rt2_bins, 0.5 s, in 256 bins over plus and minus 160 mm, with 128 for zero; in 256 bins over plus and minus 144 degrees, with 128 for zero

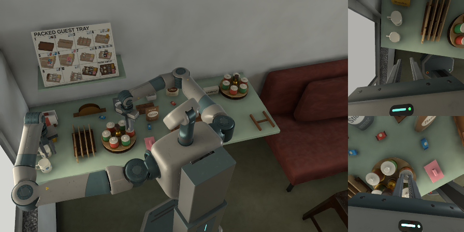R 531 63 99, 1 0 -100, -86 -50 -1, 16. L 485 521 239, 0 0 -100, 0 -100 0, 30. Base. Camera -576 509 1558, 54 -38 -75, -54 -84 4

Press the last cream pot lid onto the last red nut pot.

0 127 127 128 128 128 128 195 128 128 128 128 128 128 196 128 128 128
